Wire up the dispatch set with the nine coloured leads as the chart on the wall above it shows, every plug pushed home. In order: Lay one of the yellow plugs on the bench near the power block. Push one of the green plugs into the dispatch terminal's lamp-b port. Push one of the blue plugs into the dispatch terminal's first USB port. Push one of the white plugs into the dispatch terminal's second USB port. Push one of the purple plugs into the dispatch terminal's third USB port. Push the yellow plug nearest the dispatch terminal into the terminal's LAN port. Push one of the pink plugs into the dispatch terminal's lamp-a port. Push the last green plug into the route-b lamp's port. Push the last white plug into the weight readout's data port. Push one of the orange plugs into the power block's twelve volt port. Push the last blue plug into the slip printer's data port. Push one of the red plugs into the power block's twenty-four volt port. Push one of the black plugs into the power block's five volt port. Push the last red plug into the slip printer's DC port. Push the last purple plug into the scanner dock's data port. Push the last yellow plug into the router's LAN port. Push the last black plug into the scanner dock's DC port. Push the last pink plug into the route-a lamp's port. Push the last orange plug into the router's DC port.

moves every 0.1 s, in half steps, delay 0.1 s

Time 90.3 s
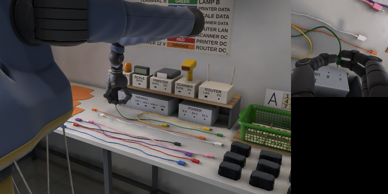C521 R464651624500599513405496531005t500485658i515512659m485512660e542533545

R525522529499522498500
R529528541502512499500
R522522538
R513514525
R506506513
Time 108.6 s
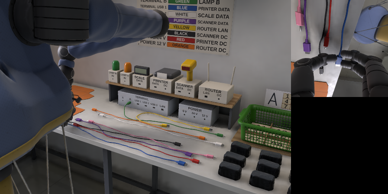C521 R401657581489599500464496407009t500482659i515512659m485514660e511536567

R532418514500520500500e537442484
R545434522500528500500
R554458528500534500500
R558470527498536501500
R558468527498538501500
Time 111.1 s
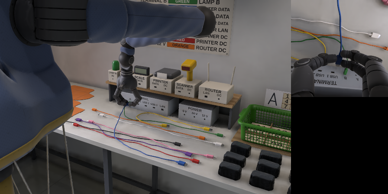C521 R479653622500599514408494540008t500482659i515512659m485514660e550535536

R524522537
R513514525
R506506513
R502502506
hold
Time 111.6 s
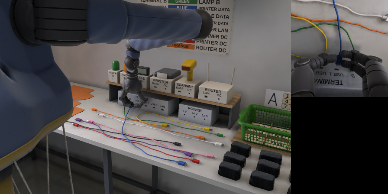C521 R484657628500599514409494541008t500482659i515512659m485514660e548536538

hold
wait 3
R502496506
R505496511501502502500
R506496513
R507496510500502500500
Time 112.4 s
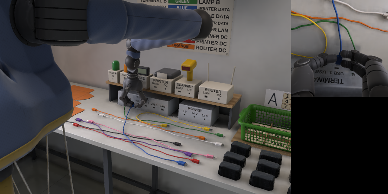C521 R485657630500599515409493542008t500482659i515512659m485514660e548536538

R503498508
R500502507
R501504504
R501502504
R501500504
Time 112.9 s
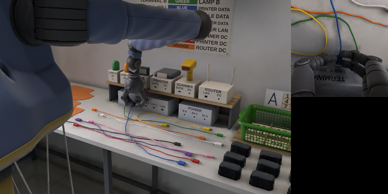C521 R486658632500599514409494542008t500482659i515512659m485514660e547537539

R501498504
hold
R501496504
hold
hold
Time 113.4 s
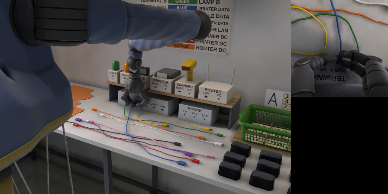C521 R486658633500599515409494542008t500482658i515512659m485514660e547537539

hold
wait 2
R500496503506500508500
R501496504509500513500
R503496505502500503500
R502498506493500490500
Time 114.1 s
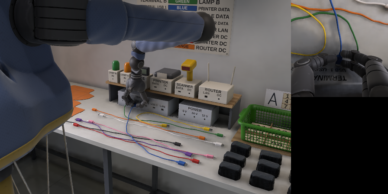C521 R486658633495598517410488542008t500482658i515512659m485514660e550538536

R499498508489500481500
R499496508489500481500
R500498507
R503500508499502498500
R506500508501502502500
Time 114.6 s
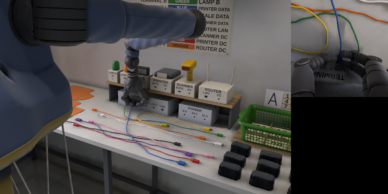C521 R487658633505599511409499542008t500482659i515511658m485514660e544536543

R506500508502500503500e502500499
R504500509502500503500
R502498510502500503500
R503498508502500503500
R503498508502500503500
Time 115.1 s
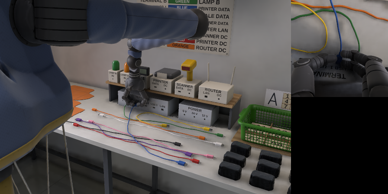C521 R487658634501599514409495542008t500482658i515511658m485514660e546536541

hold
R503498508501502502500
hold
R503498508501500502500
hold
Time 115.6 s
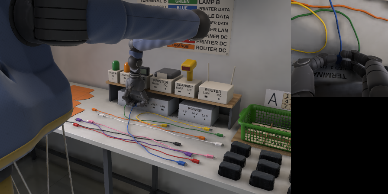C521 R487658635500599515410493542008t500482658i515511658m485514660e547537540

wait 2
R501498504
R498496501i500491496
Rt500509495i500496498m500492496
Rt500500498i500505500m500501498
Rt500494500i500511501m500508499
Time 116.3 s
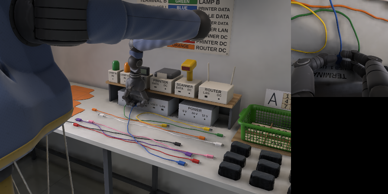C521 R487658634499599515410493542009t500482658i515512659m485514660e547537539

R498498501t500493501i500512502m500509500
R497496500t500493501m500509501
Rt500497500i500503501m500507501
hold
R496494498t500501500
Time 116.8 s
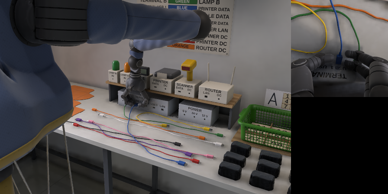C521 R487658635499599515410493542027t500475658i515523660m485525660e547537539

R493480490
R487466482m500499500
R479462466m500498500
R471468455m500497500
R474476460
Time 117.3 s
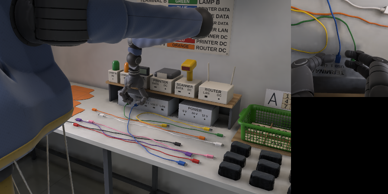C521 R484652629500599515410493542026t500476659i515523660m485525660e550534536

R482484474
R488490486e502494499
R491494491
hold
hold
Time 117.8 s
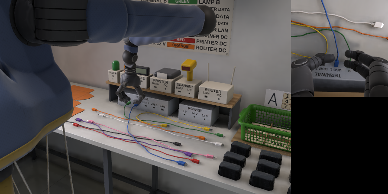C521 R481649624500599515410493542025t500476659i515523660m485523660e551532536

hold
R486494480500498500500
R472492464500494500500t500498500i500502500m500502500
R464492462499484498500
R463492472497472500500
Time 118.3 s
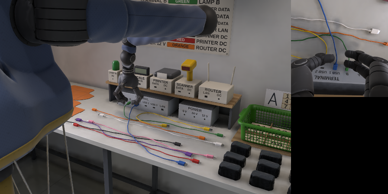C521 R476648618499599515407493537028t500474659i515524660m485524660e552532535

R466496487497466500500
R470498496497462500500e492490510
R473498500497462500500
R473496500500462500500
R473496500500462500500
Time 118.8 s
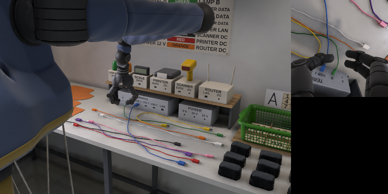C521 R469648617495599512400494503029t500474659i515525660m485525660e549530538

R473496500500462500500
R474498501499464498500
R474498501499464498500
R473498500497462500500e486492515
R473498500498462501500e486490515
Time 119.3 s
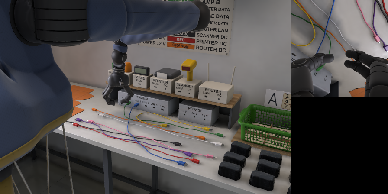C521 R462648617492599509405495468029t500474659i515525660m485525660e545528542

R474498501500464500500e486492515
R473498500499464498500e483496517
R473496500500462497500e481492518
R474496501502462499500e483488517
R473498500500464500500
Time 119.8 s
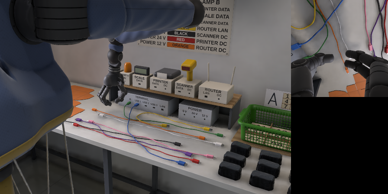C521 R455648617490599506422496437029t500474659i515525660m485525660e540524547

R473496500500464500500
R473496500499462498500
R473498500499462498500
R472500502500464500500
R476506500500464500500
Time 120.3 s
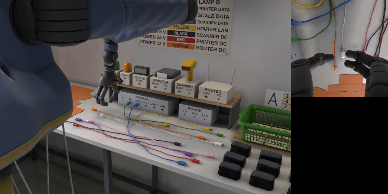C521 R448648617489599502449496414029t500474659i515525660m485525660e534522552

R477526499502470499500
R483544500502478499500e477518519
R492544499500488500500e483524514
R494532499500496500500
R498520497
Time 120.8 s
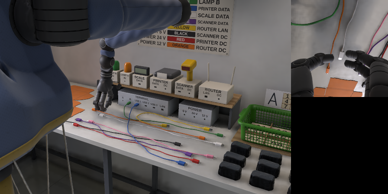C521 R445658617490599500465496406029t500474659i515525660m485525660e530526556

R498508497
hold
R497498500
hold
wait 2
R484506499500498500500
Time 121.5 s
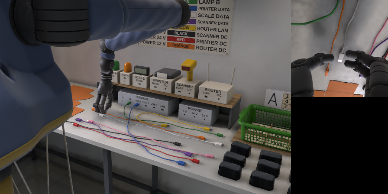C521 R445659617490599500465497406029t500474659i515525660m485525660e530527556

R473516500498496501500
R476522500498496501500
R486522500
R493522497
R498518497
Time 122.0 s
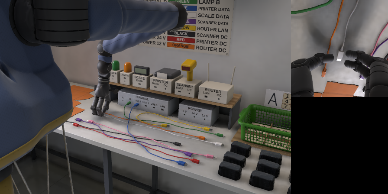C521 R441664617489599499467495406029t500474659i515525660m485525660e526532558

R507508495
R513502491
R513502491
R507502493
R502502496
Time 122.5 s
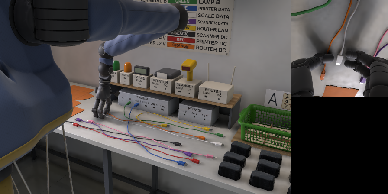C521 R443666616489599500467496406029t500474658i515525660m485525660e528532557

hold
R500502497
Ri500501501
Rt500499501
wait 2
R502500496
R504500495t500504501i500497501m500496500
Rt500505500i500496500m500495500
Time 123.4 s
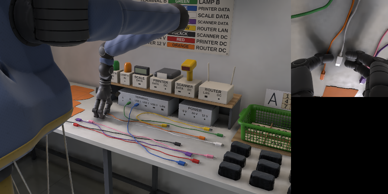C521 R443666616489599500467496406029t500473658i515525660m485525660e529532556

Ri500495500m500495500
Rt500504500i500495500m500495500
Ri500495500m500495500
Rt500503500i500495500m500495500
Rt500504500i500495500m500495500
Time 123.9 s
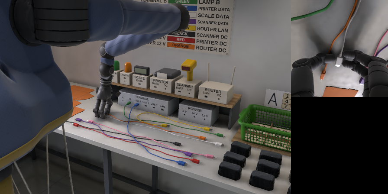C521 R444666616489599500467496406016t500479659i515517660m485517660e529532556

Rt500504500i500495500m500495500
Rt500501500i500496500m500495500
Rt500499500i500495501m500500499
R499500498i500495500m500501499
Rt500501500i500499500m500499499
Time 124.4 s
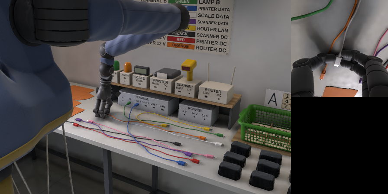C521 R444666615489599499467496406012t500479659i515511660m485514660e529532556

Rt500507497i500497498m500494498
Rt500512495i500494496m500490496
Rt500515492i500490494m500487494
hold
Ri500490495
